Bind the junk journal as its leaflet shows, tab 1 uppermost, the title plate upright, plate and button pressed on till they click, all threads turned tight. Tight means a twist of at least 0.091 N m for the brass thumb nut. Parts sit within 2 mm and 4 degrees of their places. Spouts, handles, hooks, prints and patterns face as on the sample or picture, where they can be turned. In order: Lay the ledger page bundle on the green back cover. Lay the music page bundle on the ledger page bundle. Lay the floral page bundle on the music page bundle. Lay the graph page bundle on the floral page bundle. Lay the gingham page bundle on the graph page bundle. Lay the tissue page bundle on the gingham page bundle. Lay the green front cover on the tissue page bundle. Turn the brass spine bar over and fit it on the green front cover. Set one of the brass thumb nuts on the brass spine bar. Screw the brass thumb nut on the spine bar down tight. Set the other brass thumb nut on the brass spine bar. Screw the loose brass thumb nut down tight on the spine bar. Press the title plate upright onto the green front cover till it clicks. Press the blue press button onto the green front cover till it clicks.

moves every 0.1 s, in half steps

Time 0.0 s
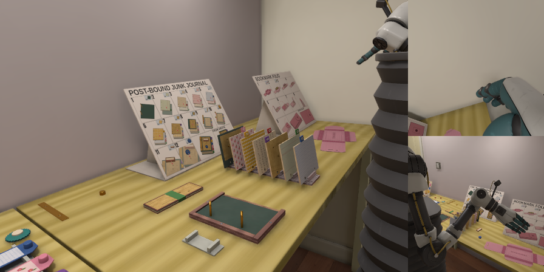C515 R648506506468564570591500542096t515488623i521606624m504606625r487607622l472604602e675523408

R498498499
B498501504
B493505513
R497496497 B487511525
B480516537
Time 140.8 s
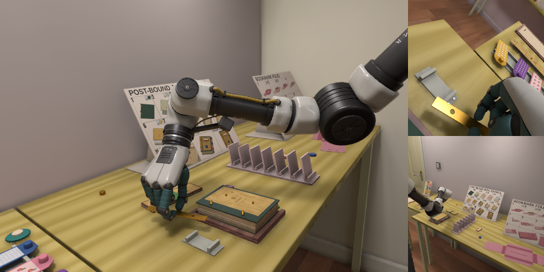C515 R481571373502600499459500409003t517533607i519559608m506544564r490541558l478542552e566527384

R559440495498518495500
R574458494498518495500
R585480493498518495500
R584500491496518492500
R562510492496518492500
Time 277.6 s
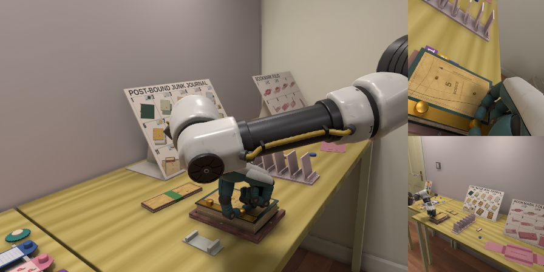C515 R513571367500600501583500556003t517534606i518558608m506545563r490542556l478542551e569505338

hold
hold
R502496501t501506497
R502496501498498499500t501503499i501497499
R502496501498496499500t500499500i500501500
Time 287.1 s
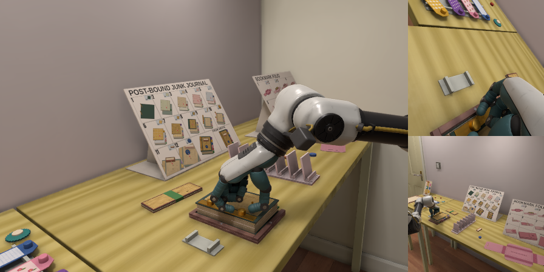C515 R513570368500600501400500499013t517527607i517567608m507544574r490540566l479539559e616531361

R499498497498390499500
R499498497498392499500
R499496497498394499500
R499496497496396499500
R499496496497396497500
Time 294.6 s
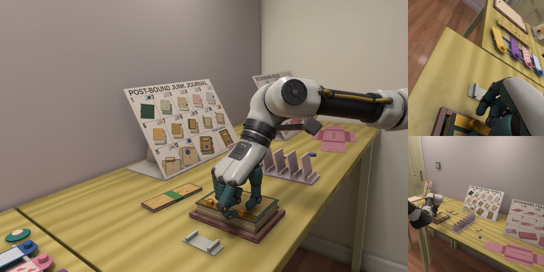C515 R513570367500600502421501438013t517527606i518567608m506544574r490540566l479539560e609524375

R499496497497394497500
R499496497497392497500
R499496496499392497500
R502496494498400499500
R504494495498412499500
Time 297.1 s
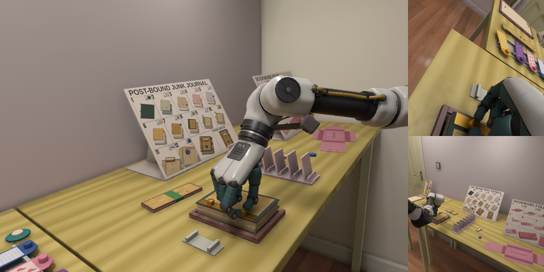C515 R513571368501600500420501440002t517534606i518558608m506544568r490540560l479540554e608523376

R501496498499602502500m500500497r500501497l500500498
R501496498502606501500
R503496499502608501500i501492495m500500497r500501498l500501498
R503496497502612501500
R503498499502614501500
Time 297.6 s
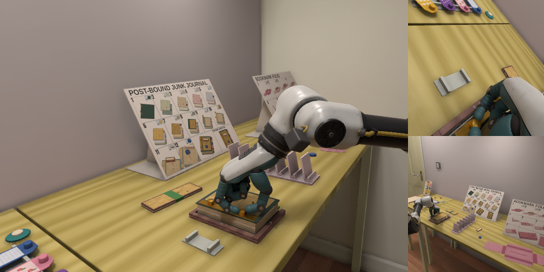C515 R513571368500600499404500529002t517534606i519558608m506544564r490541557l479541552e616532359

R501498498502616501500m500501499r499501499l500501499
R501496498503616499500
R501496496503614499500
R501496496503614499500
R501496496501616498500
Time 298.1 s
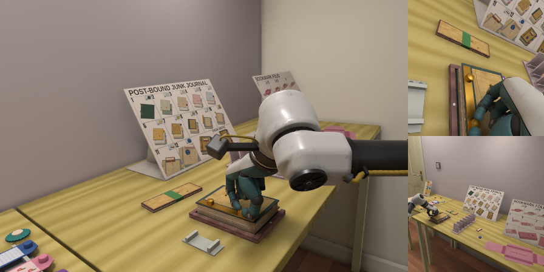C515 R514571368499600500473500596003t517534606i519558608m506545563r490542556l478542551e603530339

R501496496501616498500
R499496496501616498500
R499496496501616498500
R499496497501612498500
R501496498501606498500
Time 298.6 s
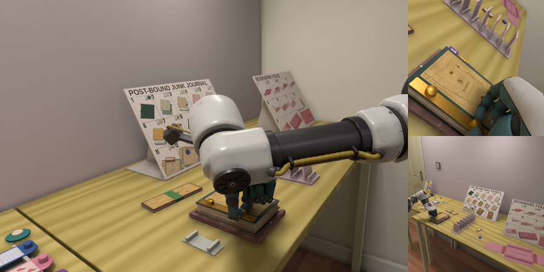C515 R514571367499600500558500582003t517534606i519558608m506545563r490542556l478542551e578515336

R501494498499588497500
R503494499499552497500
hold
hold
hold
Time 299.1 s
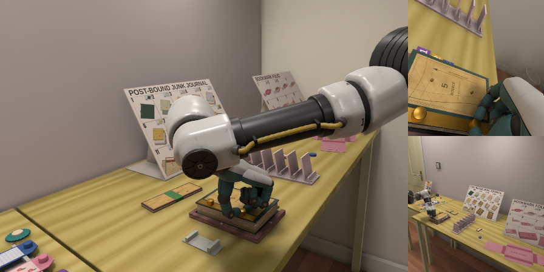C515 R514571367500600501585500552003t517534606i519558608m506545563r490542556l478542551e568504338

R501494498
hold
hold
hold
hold
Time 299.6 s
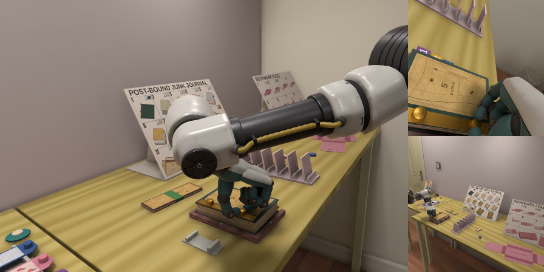C515 R514571367500600501585499552003t517534606i519558608m506545563r490542556l478542551e568504338

hold
hold
hold
hold
hold
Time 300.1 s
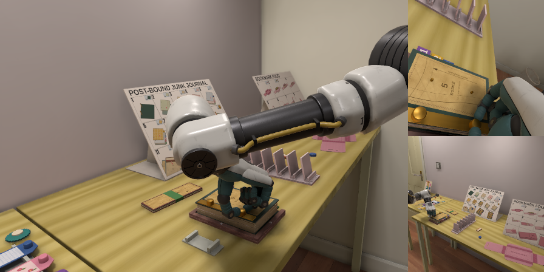C515 R514571367500600500585500552003t517534606i519558608m506545563r490542556l478542551e568504338

hold
hold
hold
hold
Rt502506497r500501499
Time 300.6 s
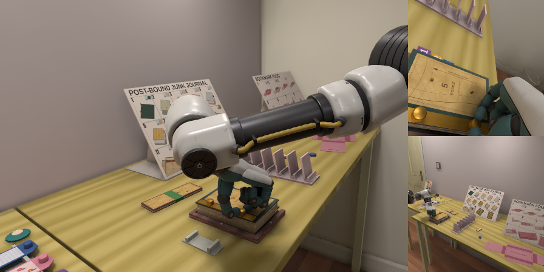C515 R514571367500600500585500552003t517534606i519558608m506545563r490542556l478542551e568504338

hold
hold
hold
hold
hold
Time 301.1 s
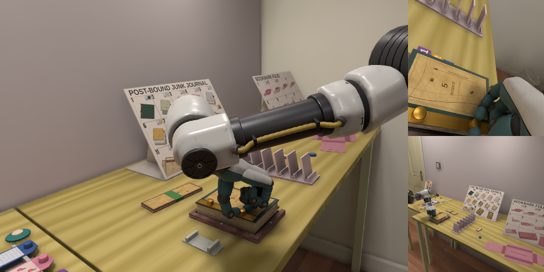C515 R514571367500600500585500552003t517534606i519558608m506545563r490543556l478542551e568504338

hold
hold
hold
hold
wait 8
Rt501503499i500496498
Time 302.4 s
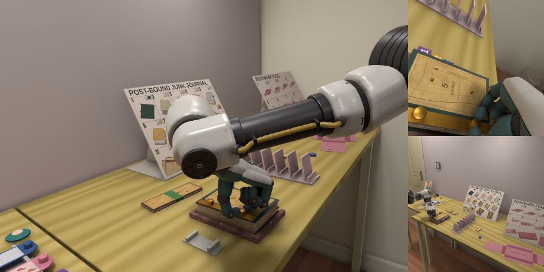C515 R514571367500600500585500552003t517534606i519558608m506545563r490543556l478542551e568504338

R500494500500498500500t500499500i500501500
R501494498500496500500t500497500i500502500
R503494499500494500500t500495501i500504499
R503494497500488500500t500493501i499508499m500499503r500499502l500499502
R503494499500482500500t500497500i499506500m500499507r500499503l500499503
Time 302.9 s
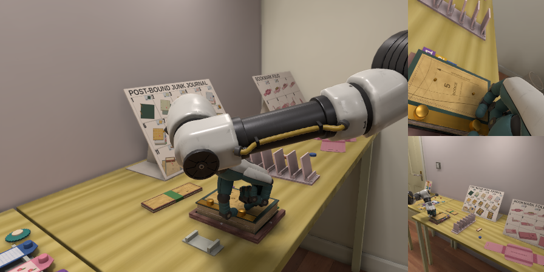C515 R513570367500600500582500558012t517527607i518565608m506544565r490542557l478541552e569505338

R503494497500466500500m500498507r500498507l501497504
R504496499500448500500m500500506l501499505
R504498499500422500500m500500504
R502498501500402500500m500501503r500500502l500500503
R503496499500392500500r500500502
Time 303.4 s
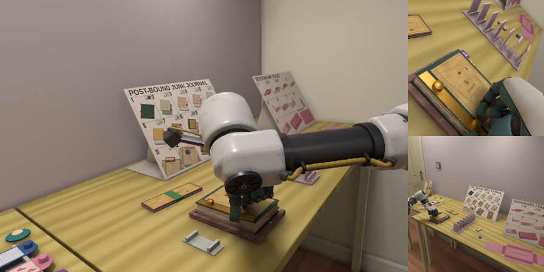C515 R513570367500600500533500594013t517528606i517567608m506544573r490540564l478539558e583518336

R502496501500390500500m500500501r500500502l500500502
R502496501502390501500m500500501r500500502
R500498500502390501500
R500498500500390500500
R500496500500390500500
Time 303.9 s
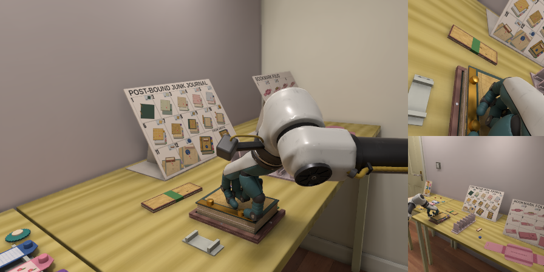C515 R513570368501600500442500582013t517528606i517567608m506544574r490540566l478539559e605531340

R501496498499390502500
R499496497499390502500
R499498497498390499500
R499498497498390499500
R499498497498390499500
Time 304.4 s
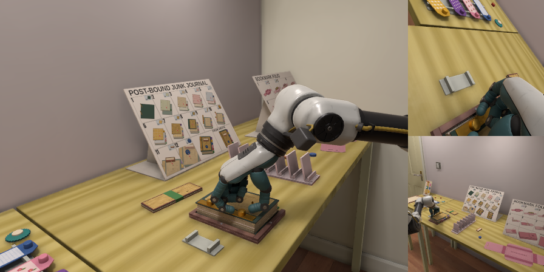C515 R513570368500600501400500499013t517528606i517567608m506544574r490540566l478539559e616531361

R499496497498392499500
R499496497498392499500
R499496497496394499500
R499498497496394499500
R499496496498394499500
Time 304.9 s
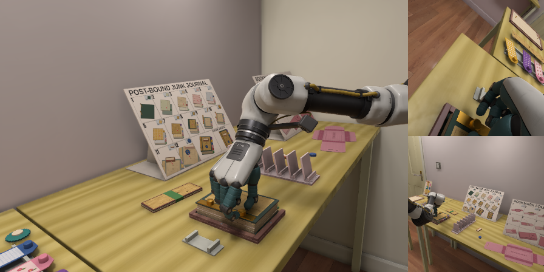C515 R513571367500600501441501419013t517528606i517567608m506544574r490540566l478539559e605522376

R499496496498392499500
R501496496499392497500
R501496496499400497500
R502494494499408497500
R504494495499424497500
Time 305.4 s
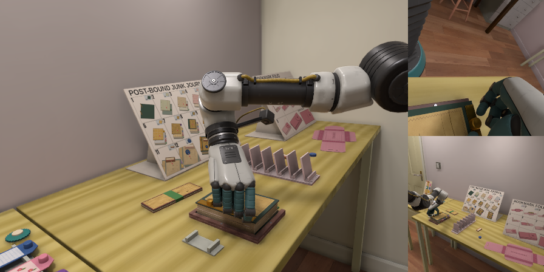C515 R512571367500600500523500403013t517528606i517567608m506544574r490540566l478539559e579509367

R506492496501452498500
hold
R504496499500496500500
hold
hold
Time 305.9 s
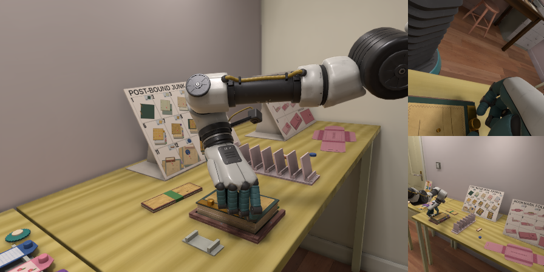C515 R513571367500600500537500407013t517528606i517567608m506544574r490540566l478539559e572503362

R503494497t500501500i500498500
Rt500505500i500495500
R506496500500502500500i500495500
Ri501494500
R504496499500504500500i501494500
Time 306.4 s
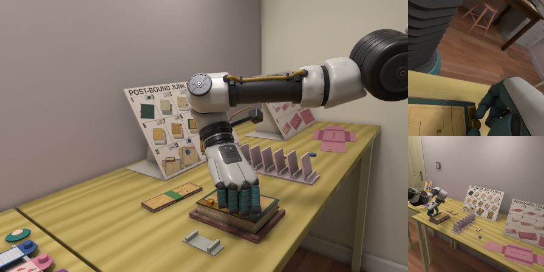C515 R513571367500600500536500407005t517532606i518561608m506544574r490540566l478539559e572504363

Ri501494500
R503496499502506501500i500497499
R503496499502514501500t501507496i501492495m500500499r500500499l501500499
R503496499500528500500t502517490i503484488m500500497r500500497l501500497
R502498501500556500500t503523485i505478483
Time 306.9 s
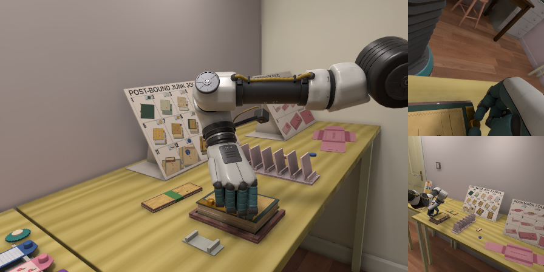C515 R513571367500600500521500402002t518534606i519558608m506544572r490540564l479539558e576507365

R502496501500582500500t503522486m500500497r500500497l501500497
R504496501499598502500t503524485i505476482m500500497r500500497l501500498
R503498499499606502500m500500497l500500498
R503498499499608502500m500500497r500500497l500500498
R503498499500610500500m500500497l500500498
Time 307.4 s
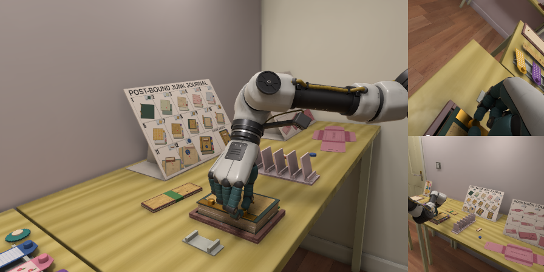C515 R513571368501600501439501421002t518534606i518558609m506544568r490540560l479540554e601520376

R503498497500608500500m500500497r500501497l500501498
R501498496499608502500
R501498498501608503500m500500497l500501498
R501498498502608501500m500501498r500501499
R501498498502608501500
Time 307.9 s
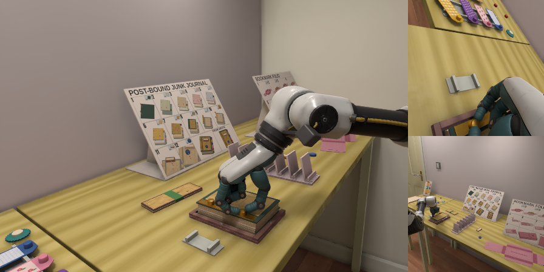C515 R513571368500600499400500503002t517534606i518558609m506544563r490541557l478541551e616530366

R501498498502610501500
R501498496503612499500m500501499r499501499l500501500
R501498496503614499500
R501498496503614499500
R501498496503614499500
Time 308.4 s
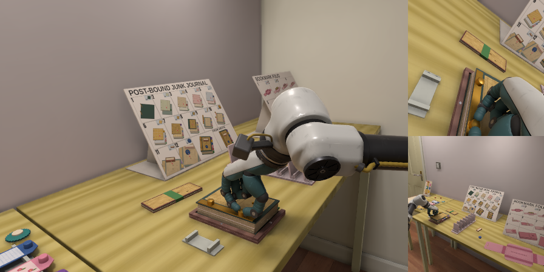C515 R513571368500600499438500578002t517534606i518558609m506545562r490542556l478542551e609532343

R501498496503614499500
R501498496501614498500
R501498496501594498500
R501498498501552498500
hold
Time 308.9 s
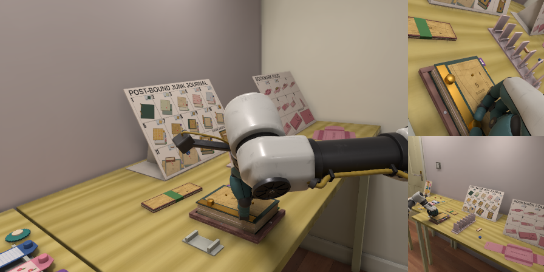C515 R513571367499600500513500599003t516534606i518558609m506545562r490542556l478542551e591524336

R503498499501504498500
hold
R501498498501504498500
R501498498501530498500
R501498498500560500500
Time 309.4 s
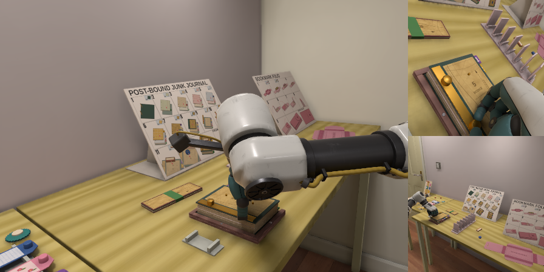C515 R513571367500600501527500596002t515534606i518558609m506545562r490542556l478542551e588522336

R501498498500578500500
R501498498498584499500
R501498498498584499500
R503498497499582497500i506475480r500501499
R503498497501556498500
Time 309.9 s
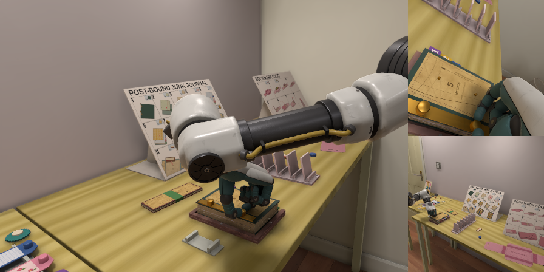C515 R513571367500600500582500557002t512535606i519558609m506545562r490543556l478542551e570507338

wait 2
Rt510523484
hold
Rt506514492i503485490
Rt500501499i500498499
R503498499498496499500t499498500i500502500
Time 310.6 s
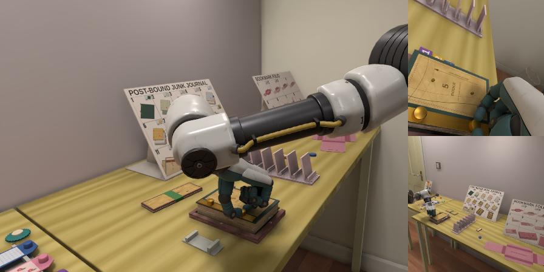C515 R513571367500600501585499552002t512534606i518558609m506545562r490543556l478542551e568503338

Rt500496500i500504500
R503496499500492500500t501491500i499510499m500499502r500499502l500499501
R503494499500486500500t504491501m500499506r500498504l501498503
R503492497500474500500t504496500i499504499r500499503l501498506
R503492499500458500500t504501500m500500506r500499506
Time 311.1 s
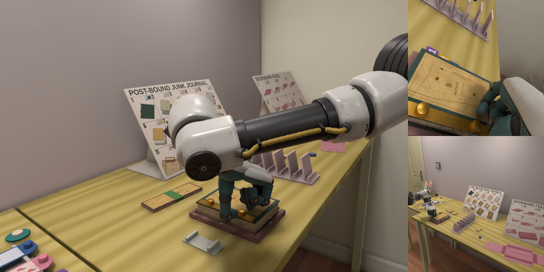C515 R513570367500600500579500561016t515525607i517568608m506544567r490541559l478540554e570507338

R503496499500438500500m500500505
R502498501499420502500m500499505r500500503l500500502
R503498499501406503500r500500502l500500502
R503496499502400501500r500500502
R502496501502398501500m500500501
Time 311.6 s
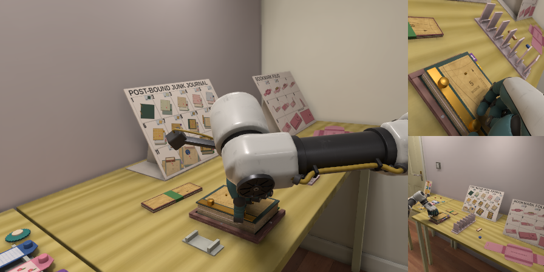C515 R513570367500600500521500598013t517527607i517567608m506543574r490541565l478539559e589522336

R500496500500398500500r500500501
R502498501500398500500
R500498500500398500500
R500498500502398501500
R501498498500398500500
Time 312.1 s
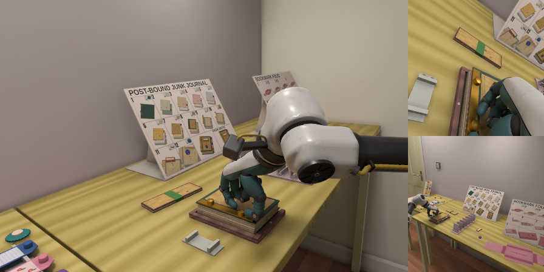C515 R513570368501600500444501583013t517527606i517567608m506543574r490541565l478540559e608532343

R501498498500400500500
R501498498499400502500
R499500497499400502500
R499500497498398499500
R499498497498416499500
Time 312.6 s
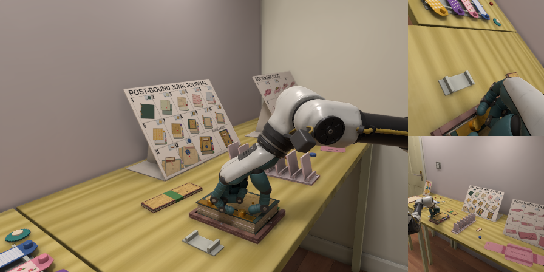C515 R513571367500600501400500501013t517527606i517567608m506543574r490541565l478540559e616531363

R501496498498452499500
hold
hold
hold
hold
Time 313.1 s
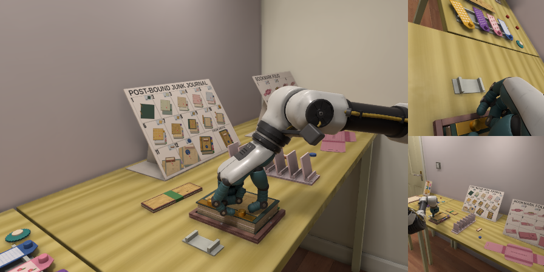C515 R513571367500600500402500480013t517527606i517567608m506543574r490541565l478540559e615529368

R500498500
R499500502
hold
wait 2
Rt501505500i501495500
R503498497500502500500
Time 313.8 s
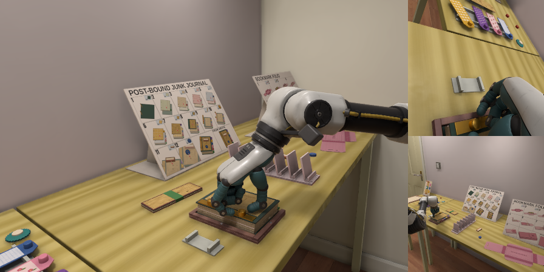C515 R513571368500600500402500480013t517527607i517567608m506543574r490541565l478540559e615528368

Ri500495500
R501498496500502500500t500502500i500495500
R501496498500504500500i501495500
R501496498500506500500t500502500i501495500
R501496498500514500500t500502498i500496498
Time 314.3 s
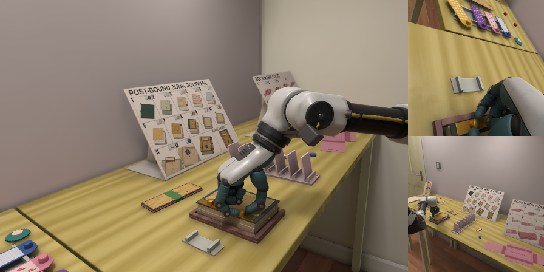C515 R513571368500600500401500483004t518532607i519559609m506543574r490541565l478540559e615529368

R503498499502528501500t501512493i502488492m500500497r500500498l501500498
R503498499502558501500t503521487i505481486r500500497
R503496499500584500500t503523486i505479484m500500497l501500497
R503496499500600500500t505525484i506477483m500500497r500500497
R503498499500604500500m500500497r500500497l501500498
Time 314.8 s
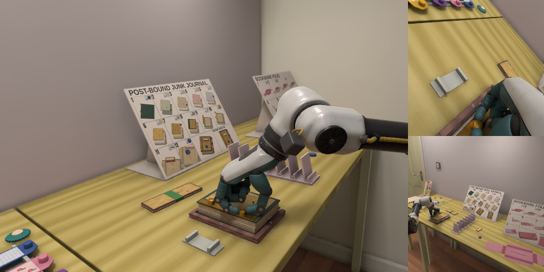C515 R513571368500600500407500536002t514534606i519558608m506543570r490541562l479540556e615532354

R501498498502604501500m500500497l500500498
R503498499503598499500i505477483m500500497r500500497l500500498
R503498497503566499500
Rt510524483m500500497r500501497l500501498
hold
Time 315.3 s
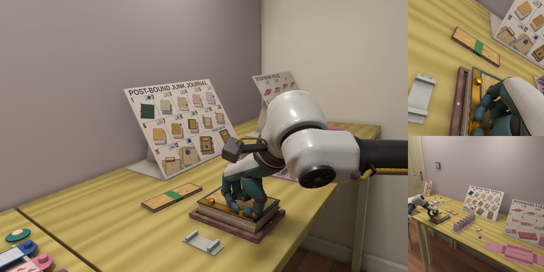C515 R513571368499600501447499585001t511534606i519558608m507544566r490541558l479540553e607531341

R503498499
Rt511524483m500501498r500501499l500501499
R503498499498518499500
R503498497498546499500
R503498497500566500500r499501499l500501499
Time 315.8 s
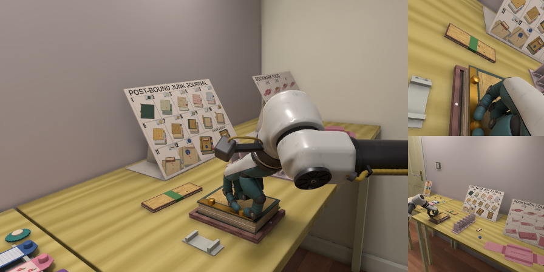C515 R513571368500600500459500591002t512535607i519558608m507545563r490542557l478541552e604530340

R503498497501574498500
R504498495501562498500t512525482
R503498497500534500500
hold
hold
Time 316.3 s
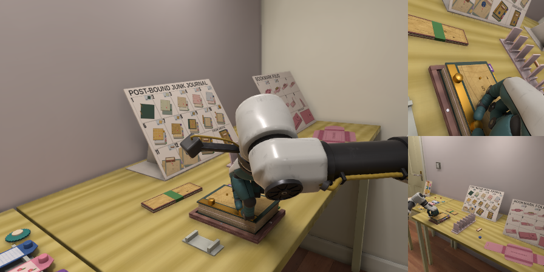C515 R513571368500600501497499600002t513535607i519558608m507545563r489543556l478542551e595526336

R503498497498530499500
R502498494498560499500
R502498494498574499500
R502498494500572500500
R504498495501548498500
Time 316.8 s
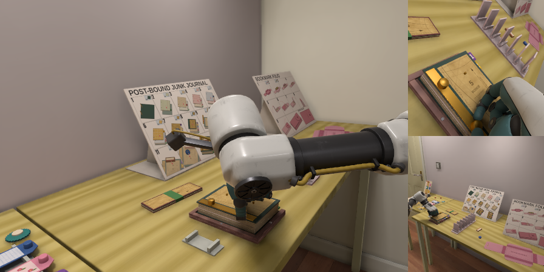C515 R513571368499600501534500594002t513534607i519558608m507545563r489543556l478542551e584519336

hold
R503498497498506499500
hold
Rt512525481
R504498495498518499500
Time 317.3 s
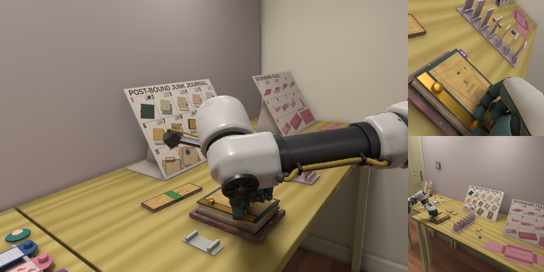C515 R513571368500600501547499588002t513534607i519558608m507545563r489543556l478542551e581517336

R502498494498544499500
R501498496499566502500
R501498496499574502500
R501498496498562499500
R501498496498536499500
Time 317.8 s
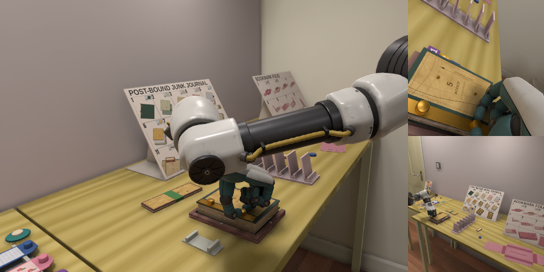C515 R514571367501600501582499557002t515534607i519558608m507545563r489543556l478542551e569505338

hold
hold
hold
Rt506514492i501487493
Rt499500500i500499500
Rt500498500i500502500
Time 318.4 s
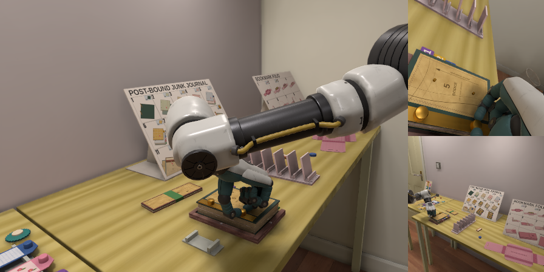C515 R513571367501600501585499553002t514534607i518558608m507545563r489543556l478542551e567503338

Rt501495500i500504500
Rt502490500i500511500m500499503r500499502l500499501
R503496499t502489501i499513499m500500506r501497503l501498505
Rt502494500i499508499m500499507r500498506l500499503
Rm500500506r500499504l501498505
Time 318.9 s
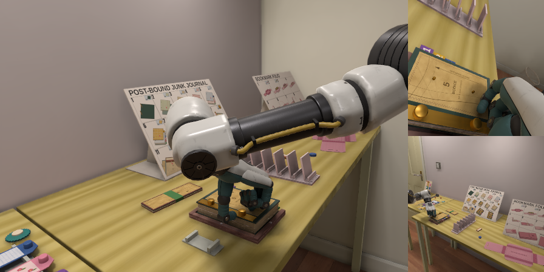C515 R513571367501600500585499552020t516522607i518572607m507544568r490540559l478541554e567503338

R503494499i499499500m500500505r500500503l500500503
R503492499r500500502l500500502
R503488499500492500500m500500502r500500502l500500502
R502484501500476500500r500500502
R503482499500464500500r500500502
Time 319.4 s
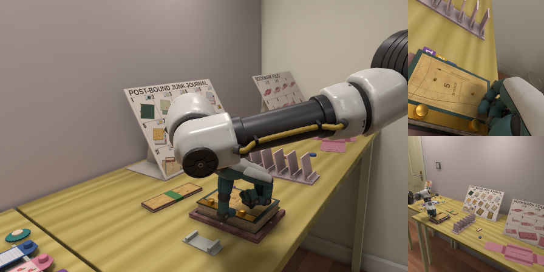C515 R513570367501600500582500558019t517523607i517571607m507544574r490540564l478540558e570506338

R503482499500460500500r500500502l501500501
R503482499500460500500
R503482499502460501500l501499501
R503482499502462501500
R503482499500462500500
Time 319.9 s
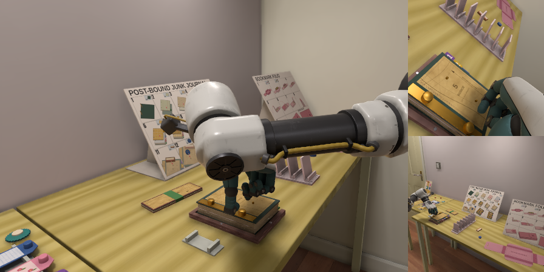C515 R514566367500600500557499582019t517523607i517571607m507544574r490540566l479539560e579515336

R503480503500470500500
R508474509501484503500
R515470524504496506500
R524466540508502513500
R534468556513504517500
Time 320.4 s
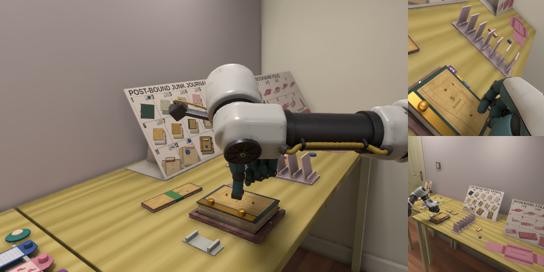C515 R516560372496600503545499589019t517523607i517571607m507544574r490540566l479539560e586521339

R538470568516504520500
R540476573516504520500
R542482576516504522500
R542486576516504522500
R542490576516504520500
